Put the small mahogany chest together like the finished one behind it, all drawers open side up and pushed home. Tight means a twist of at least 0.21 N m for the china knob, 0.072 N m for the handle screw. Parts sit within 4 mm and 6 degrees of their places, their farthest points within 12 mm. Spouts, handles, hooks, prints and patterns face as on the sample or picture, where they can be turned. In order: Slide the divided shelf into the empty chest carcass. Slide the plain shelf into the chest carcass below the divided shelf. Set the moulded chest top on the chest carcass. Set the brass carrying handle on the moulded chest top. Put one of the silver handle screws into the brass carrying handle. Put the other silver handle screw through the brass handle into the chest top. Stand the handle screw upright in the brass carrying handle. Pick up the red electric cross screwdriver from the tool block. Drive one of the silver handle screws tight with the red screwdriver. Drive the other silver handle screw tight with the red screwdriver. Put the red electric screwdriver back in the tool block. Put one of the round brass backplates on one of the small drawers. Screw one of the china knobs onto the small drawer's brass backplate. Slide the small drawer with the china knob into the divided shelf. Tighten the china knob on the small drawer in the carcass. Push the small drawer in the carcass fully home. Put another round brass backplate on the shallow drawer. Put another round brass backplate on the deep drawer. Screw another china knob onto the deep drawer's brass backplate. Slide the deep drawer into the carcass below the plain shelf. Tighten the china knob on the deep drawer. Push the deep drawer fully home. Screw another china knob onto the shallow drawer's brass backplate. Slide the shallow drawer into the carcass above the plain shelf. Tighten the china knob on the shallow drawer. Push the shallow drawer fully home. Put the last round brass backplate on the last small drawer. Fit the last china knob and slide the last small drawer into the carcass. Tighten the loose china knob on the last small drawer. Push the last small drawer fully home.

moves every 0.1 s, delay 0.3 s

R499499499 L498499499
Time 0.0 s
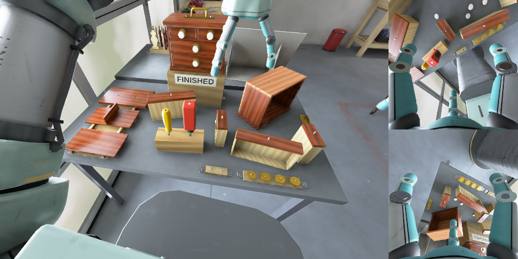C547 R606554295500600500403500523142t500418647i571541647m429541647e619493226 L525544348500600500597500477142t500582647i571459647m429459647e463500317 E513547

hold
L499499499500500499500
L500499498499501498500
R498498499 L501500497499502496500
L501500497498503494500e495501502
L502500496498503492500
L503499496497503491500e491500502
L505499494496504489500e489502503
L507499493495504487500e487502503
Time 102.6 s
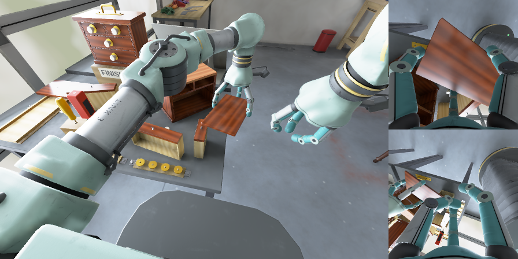C548 R555571313493595530445522419021t500508631i527505650m482510646e623521268 L538597371501600492555493417129t500576647i559468649m435464647e483541329 E513547

Re489466483 Lt498479503i493503501
Rt500500501e486466483 Lt498479503
Re484466483 Lt498479503m521522503
R496498501502497501500t500479514i489504496m502499500e490478488 L493498498501500500500t498479503
R491496506506490504500t500466515i497508496m494503500 L482497497502500500500t498479503i493504501
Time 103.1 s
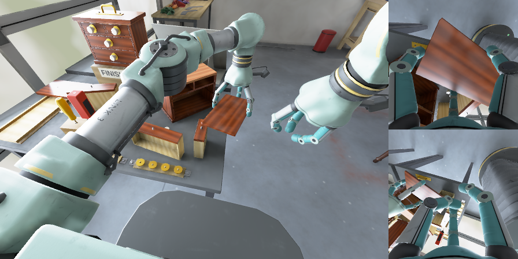C547 R555571313493595530445522419022t500509630i527505650m482510646e619506260 L538597371501600492555493417129t500576647i559467649m435464647e483541329 E513547

R486500510511482507500i500508497m493504500 L468496496503500501500t498479503
R484508513516474510500t500482504 L454495494504500501500t498479503
R485518513521469511500 L447495493505500501500t498479503
R488525512525467512500t500497500 L443495492506500501500t498479503
R489529510528468511500t500499500 L447497492505500501500t498479503
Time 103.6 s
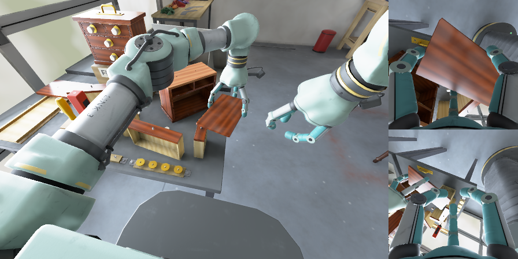C548 R551572317478589539461529412037t500474647i523514647m476514647e621507257 L527596370500600497555497417129t500576647i559467648m435464647e471538332 E513547

R490531508531469510500 L456498494504500501500t498479503
R490532507533471509500 L469500495503500501500t498479503
R489531507535473509500 L482500497t498479503
R488530508536475508500 Lt498479503
R485528509538477507500 L498499499t498479503
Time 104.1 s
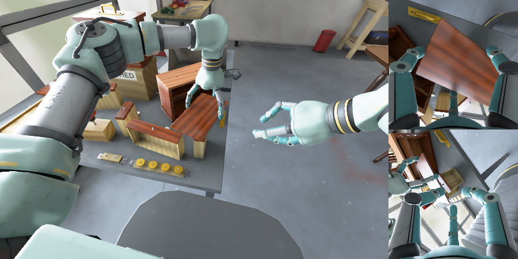C547 R546583322447567553492558419040t500472647i524514647m476514647e636538254 L510596368499600504555503417129t500576647i559467648m435464647e446535335 E513547

R480526511539480507500 Lt498479503
R472522514539483507500 Lt498479503
R464519517537486507500 Lt498479503
R455514523533489506500 Lt498479503
R449510527528492505500 Lt498479503
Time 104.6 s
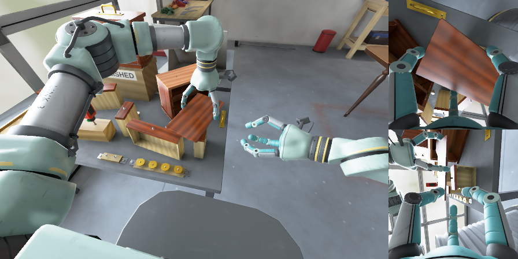C547 R538593327424529558505591460040t500472647i524514647m476514647e638565251 L508596368499600504555504417129t500576647i559467648m435464647e445534335 E513547

R451505527521496504500 Lt498479503
R460501522514498503500 Lt498479503
R476499513508499502500 Lt498479503
Lt498479503
Lt498479503
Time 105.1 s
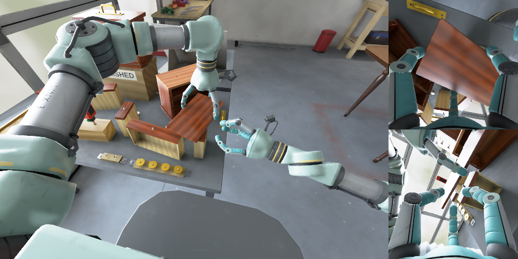C548 R520597337416502554501600497040t500472647i524514647m475514647e625592262 L508596368499600504555504417129t500576647i559467648m435464647e445534335 E513547

Lt498479503
Lt498479503
Lt498479503
Lt498479503
Lt498479503
L500499500t498479503
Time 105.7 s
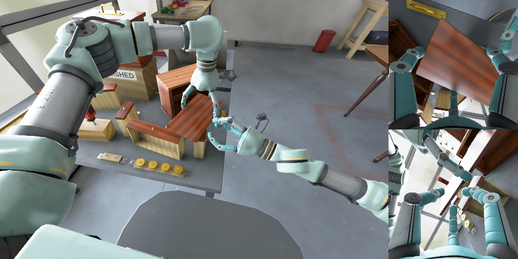C548 R517597339416500554500600500040t500472647i524514647m475514647e622595264 L508596368499600504555504417129t500576647i559467648m435464647e445534335 E513547

Lt498479503
Lt498479503
Lt498479503
L499498499t498479503
Lt498479503
Lt498479503
R497501502501499501500 Lt498479503
R494503506502497504500 Lt498479503
R488504510502496504500 Lt498479503
R482503512501496503500 Lt498479503
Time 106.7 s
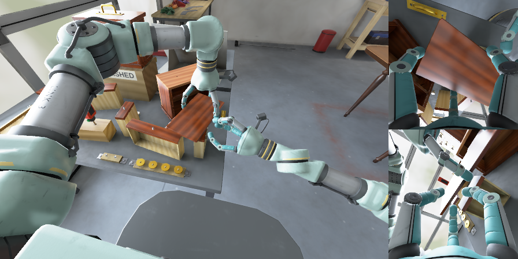C548 R517597339416500554500600500040t500472647i524514647m475514647e622595264 L508596368499600504555504417129t500576647i559467648m435464647e445535335 E513547

R478500512 Lt498479503
R476498512 Lt498479503
R481497509 Lt498479503
R489498505 Lt498479503
Lt498479503
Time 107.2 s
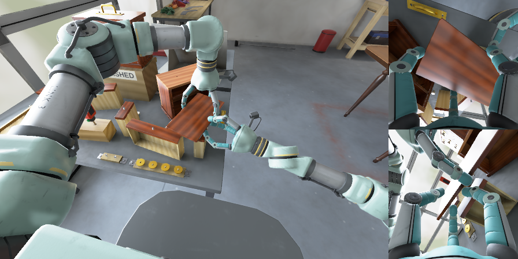C548 R511598343413495550496600502040t500472647i524514647m475514647e616597271 L508596368499600504555504417129t500576647i559467648m435464647e445534335 E513547

Lt498479503
Lt498479503
Lt498479503
Rt500511500i494496500m506496500 Lt498479503
Rt500518498 Lt498479503
Rt500519496i495497500 Lt498479503
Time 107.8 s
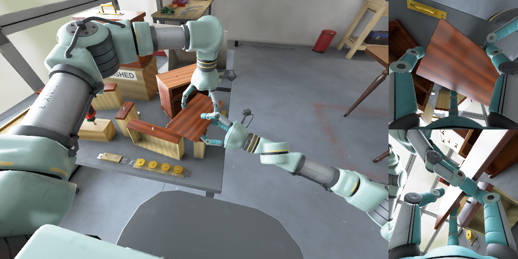C548 R508598345413495550496600502040t500472647i524514647m475514647e614597273 L508596368499600504555504417129t500576647i559467648m435464647e445534335 E513547

R499498499t500520494i496498500m503498500 Lt498479503
R499498499t500517493i496497499m504498499 Lt498479503
Rt500520491i496496499m505496499 Lt498479503
Rt500521489i496493497m505493498 Lt498479503
Rt500520488i496489496m505489497 Lt498479503
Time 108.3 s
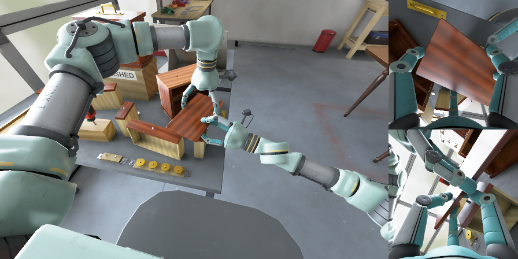C548 R508598345413495550496600502019t500493644i519513647m481513647e614597273 L508596368499600504555504417129t500576647i559467648m435464647e445535335 E513547

Rt500519488i496485495m505484496 Lt498479503
Ri496482494m505480494 Lt498479503
Lt498479503
Lt498479503
Lt498479503
Lt498479503
Lt498481503m522519503
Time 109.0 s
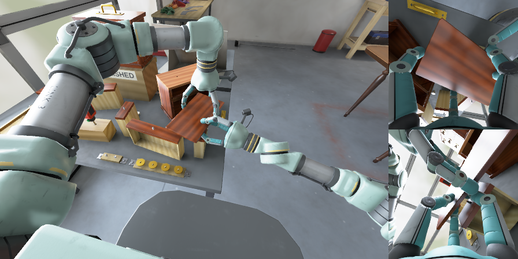C548 R508598345413495550496600502017t500496645i518513647m482514648e614597273 L508596368499600505555505417130t500576647i560467648m435463647e445535335 E513547

Lt499491502i497502501m510510503
Lt500501500i500499500m499500500
Lt500502500i501499500m498500500
Lt500503500i502498500m498499500
Ri500495499m500494498 Lt500503500i503498500m497499500
Ri499492499m500491497 Lt500505500i507495500m497499500
Ri499488498m501487496 Lt500503500i507495499m497498500
Ri499482497m502482495 Li506496499
Ri496480495m504480494
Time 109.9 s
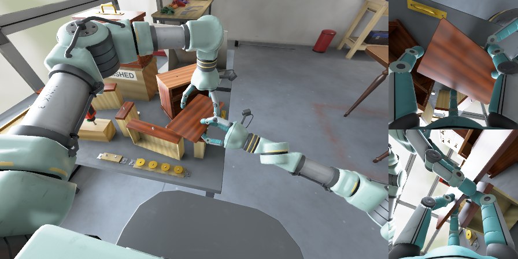C548 R508598345413496550496600502018t500497644i518516647m481515647e614597273 L508596368499600504555504417138t500580647i563465648m431461647e445534335 E513547

Ri494479494m506479493 Lt500499500i502498499m500499500
hold
hold
L499493498
L499484498
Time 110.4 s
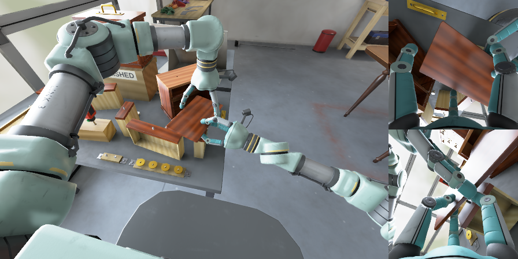C548 R508598345413496550496600502017t500497645i517516647m480513647e614597273 L508596368499600504555504417142t500582647i570459647m429459647e445534335 E513547

L499476498
L500473498
L500478498
hold
hold
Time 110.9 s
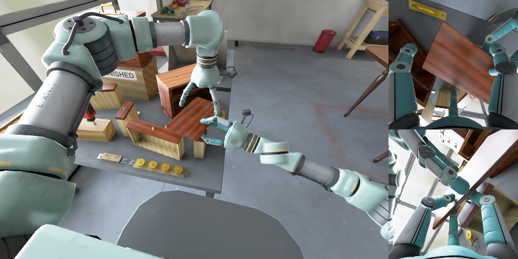C548 R508598345413496550496600502017t500496645i517516647m480512647e614597273 L508590368499600504555504417142t500582647i571459647m429459647e445531334 E513547

L499498499
hold
hold
R498486503501502500500 L488495492502500498500
R497473507501503500500 L476491485503500497500
R495460514501505500500 L458486475505500495500
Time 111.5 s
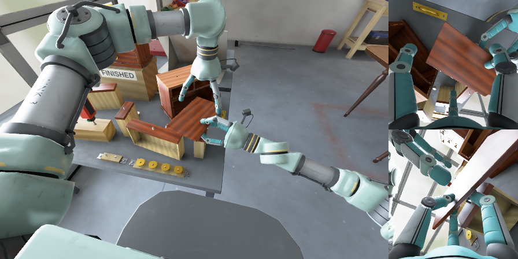C548 R508598345413496550496600502017t500496645i517516647m480512647e614597273 L508587368499600504555504417142t500582647i571459647m429459647e446529333 E513547

R493457519501506499500 L446483468506500493500
R492458526501509498500 L437480463506500493500
R500460541501512498500 L429485455506505495500
R501500499500500500500 L501500499500501500500t500508497
R511509499m503496500 L514509503498507504500t500512496
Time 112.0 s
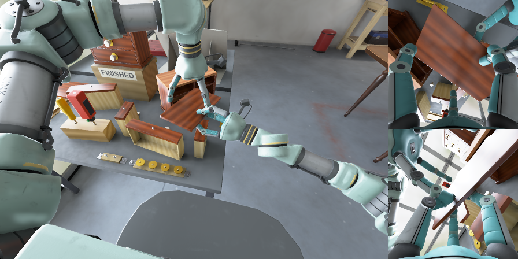C548 R501586347415495553496600503017t500497645i517516647m480512647e610596279 L495579362509599513563504422142t500575649i571459647m429459647e424524328 E513547

Rm504494499 Lt500512496
Rm505490499 Lt500511496
Ri495485496m505483497 Lt500509496
Ri496487496m506479494 L500497497t500507496
Ri497489497m507479493 L503491502
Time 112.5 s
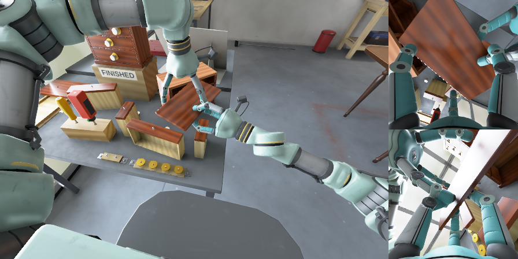C548 R501585347416495554496600504017t500498645i518514648m482517648e609597278 L494579362510599513567503426142t500582647i571459647m429459647e422523328 E513547

L506482507
L506466510
L500454510t500503499
L490447504501501499500t500497502
L479450496502500499500t500494503
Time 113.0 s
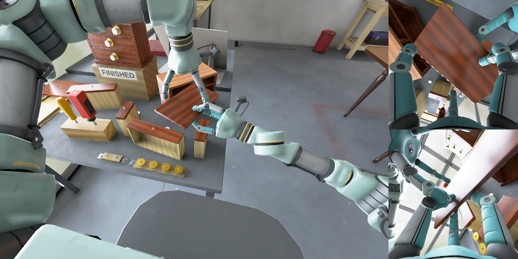C548 R501586348416495553496600503017t500497645i517517648m481513648e610596279 L495575364509599513564504423142t500587644i571459647m429459647e426521328 E513547

L463469481503500497500
R499498498 L448491468504500496500t500497501
L438511458505500495500e422521474
L435521454505500495500
L438524454504500495500
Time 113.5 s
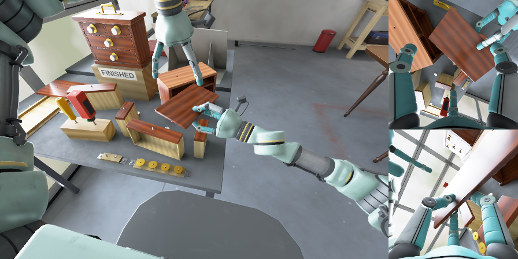C548 R501586347415495553496600503017t500497645i517517648m481513648e610595279 L485559361512598515564504423142t500582646i571459647m429459647e416513321 E513547

L443525456504500496500
L453520463503501496500
L465515471503501497500
L479508482
L491504491
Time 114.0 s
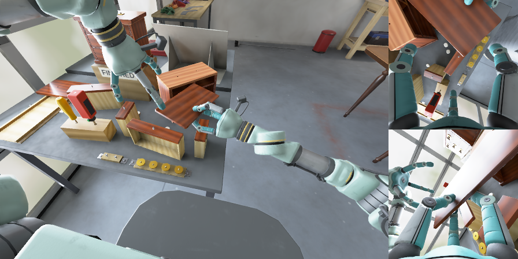C547 R501585347415496553496600503017t500497645i517517648m481513648e611595279 L461568344519595523564505423142t500582647i571459647m429459647e385526306 E513547

hold
hold
hold
hold
hold
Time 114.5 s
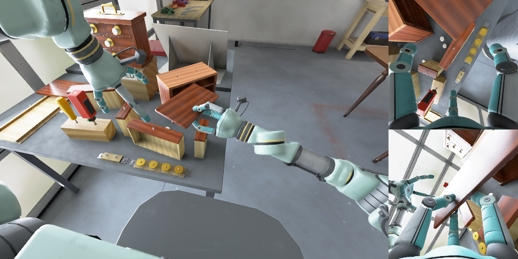C547 R501586348415495553496600503017t500497645i517517648m481513648e610595279 L455571340521595524563505423142t500582647i571459647m429459647e379530301 E513547

hold
L502497499
hold
hold
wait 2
R500488506501502499500
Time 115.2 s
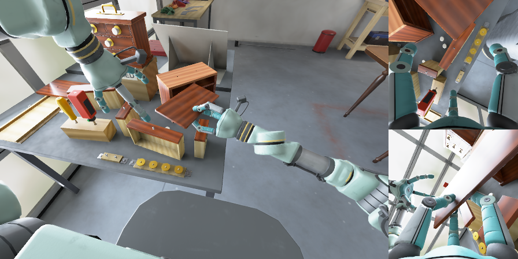C547 R501586348415496553496600503017t500497645i517517648m481513648e610595279 L455570340521595523563505423142t500582646i571459647m429459647e379530301 E513547

R498479514501504499500
R497472525501507498500
R495475533500510497500
R494479540500511496500
R494485544500512496500
R494492546499512496500e471495523
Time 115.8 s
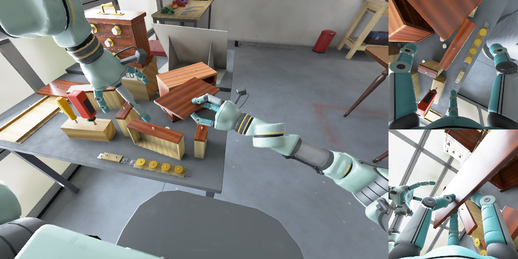C547 R500579355419497558499600504017t500497645i517517648m481513648e607591284 L455570340521595524563505423142t500582647i571459647m429459647e379530301 E513547

R495497546499513496500
R495502545500513496500
R496505545500513495500
R497509544500513495500
R498511543499513495500
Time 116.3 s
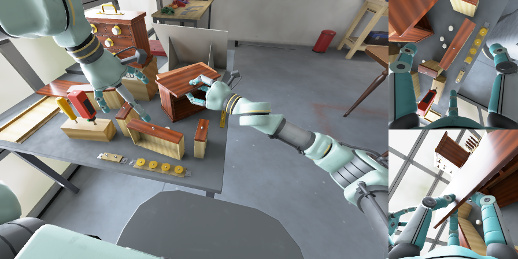C548 R498576375430502572506600502017t500497645i517517648m481513648e596589294 L455570340521595524563505423142t500582647i571459647m429459647e379530301 E513547

R499514537500512496500
R500514529500510497500
R501510517500506498500
hold
hold
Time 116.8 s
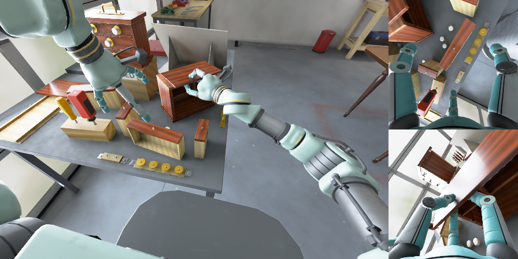C548 R497582393444507583512599500017t500497645i517517648m481513648e583590299 L455570340521595524563505423142t500582647i571459647m429459647e379530301 E513547

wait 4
R501498498
R502497498
hold
hold
hold
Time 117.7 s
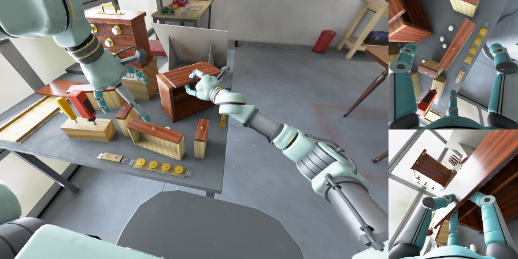C548 R497583395446508584513599499017t500497645i517517648m481513648e582591300 L456570339521595524563505423142t500582647i571459647m429459647e379530301 E513547

hold
R500503498501501499500
R499507498501501498500
R499510498501501498500
R499509499501501498500
R500508499
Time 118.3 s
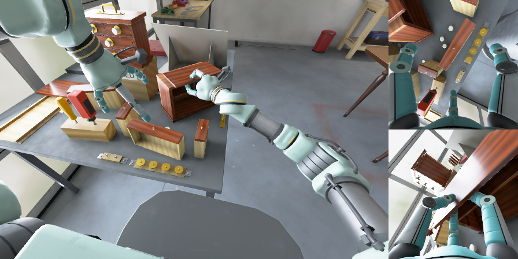C548 R497584395447508584514599499017t500497645i517517648m481513648e581591299 L455570339521595524563505423142t500582647i571459647m429459647e379530301 E513547

R500506499
hold
hold
hold
Rt500510494i498495499m501499499
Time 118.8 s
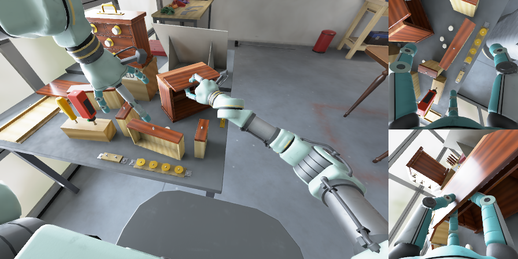C547 R497588395447508585516599500017t500497645i517517648m481512648e580594299 L455570340521595524563505423142t500582647i571459647m429459647e379530301 E513547

Rt500501500i499500500m501500500
Rt500498500i502500500m499500500
Rt500497500i503500500m498500500
Rt500497500i504501500m496501500
Rt500488500i507502499m494503499
